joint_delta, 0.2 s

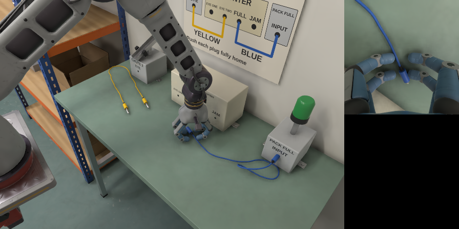R joints 16 49 102 0 29 -167, 814 -155 -2, 0 0 -100, -88 48 0, 22, tips 19 -19 131, 18 19 131, -18 20 131, -18 -19 131. Torso joints 430. Camera 376 -625 693, 44 59 -68, 79 -61 -1

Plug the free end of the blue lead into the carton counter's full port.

R500501500500500500489t500507499i500494499m500494499r500506499
